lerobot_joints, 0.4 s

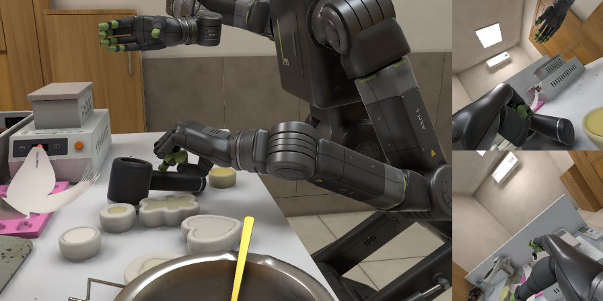R joints 117 35 -109 140 0 -73 -172, 457 29 281, 40 91 -14, 92 -39 8, 96, tips 15 -12 123, 21 106 124, 4 106 125, -13 107 122, -28 104 102. L joints -15 13 29 135 83 -49 -51, 397 257 61, 66 -35 -67, -59 31 -75, 0, tips 21 -44 80, 17 -49 125, 6 -44 74, -10 -40 66, -23 -39 59. Torso joints 175. Camera 388 927 284, -13 -95 -28, -99 14 -1
{"right_j1.pos": 116.6, "right_j2.pos": 35.2, "right_j3.pos": -109.2, "right_j4.pos": 140.4, "right_j5.pos": 0.2, "right_j6.pos": -73.0, "right_j7.pos": -172.5, "right_grip.pos": 100, "right_thumb_x.pos": 14.9, "right_thumb_y.pos": -12.0, "right_thumb_z.pos": 123.1, "right_index_x.pos": 21.1, "right_index_y.pos": 105.6, "right_index_z.pos": 124.2, "right_middle_x.pos": 3.9, "right_middle_y.pos": 106.3, "right_middle_z.pos": 125.3, "right_ring_x.pos": -12.6, "right_ring_y.pos": 106.7, "right_ring_z.pos": 121.6, "right_little_x.pos": -28.1, "right_little_y.pos": 104.3, "right_little_z.pos": 102.2, "left_j1.pos": -15.1, "left_j2.pos": 12.7, "left_j3.pos": 29.2, "left_j4.pos": 134.5, "left_j5.pos": 82.7, "left_j6.pos": -48.8, "left_j7.pos": -50.5, "left_grip.pos": 0, "left_thumb_x.pos": 20.8, "left_thumb_y.pos": -43.8, "left_thumb_z.pos": 80.3, "left_index_x.pos": 17.2, "left_index_y.pos": -49.2, "left_index_z.pos": 124.9, "left_middle_x.pos": 5.9, "left_middle_y.pos": -43.5, "left_middle_z.pos": 74.1, "left_ring_x.pos": -9.7, "left_ring_y.pos": -40.2, "left_ring_z.pos": 66.0, "left_little_x.pos": -22.5, "left_little_y.pos": -38.9, "left_little_z.pos": 59.4, "t1.pos": 175.5}

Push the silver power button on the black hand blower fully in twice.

{"right_j1.pos": 116.7, "right_j2.pos": 35.2, "right_j3.pos": -109.2, "right_j4.pos": 140.4, "right_j5.pos": 0.3, "right_j6.pos": -73.0, "right_j7.pos": -172.5, "right_grip.pos": 100, "right_thumb_x.pos": 14.9, "right_thumb_y.pos": -12.0, "right_thumb_z.pos": 123.1, "right_index_x.pos": 21.1, "right_index_y.pos": 105.6, "right_index_z.pos": 124.2, "right_middle_x.pos": 3.9, "right_middle_y.pos": 106.3, "right_middle_z.pos": 125.3, "right_ring_x.pos": -12.6, "right_ring_y.pos": 106.7, "right_ring_z.pos": 121.6, "right_little_x.pos": -28.1, "right_little_y.pos": 104.3, "right_little_z.pos": 102.2, "left_j1.pos": -14.2, "left_j2.pos": 14.8, "left_j3.pos": 30.8, "left_j4.pos": 137.3, "left_j5.pos": 80.7, "left_j6.pos": -49.9, "left_j7.pos": -44.3, "left_grip.pos": 0, "left_thumb_x.pos": 20.8, "left_thumb_y.pos": -43.9, "left_thumb_z.pos": 80.4, "left_index_x.pos": 17.2, "left_index_y.pos": -46.9, "left_index_z.pos": 124.2, "left_middle_x.pos": 6.0, "left_middle_y.pos": -43.6, "left_middle_z.pos": 74.7, "left_ring_x.pos": -9.7, "left_ring_y.pos": -40.2, "left_ring_z.pos": 65.9, "left_little_x.pos": -22.3, "left_little_y.pos": -38.6, "left_little_z.pos": 59.3, "t1.pos": 175.3}
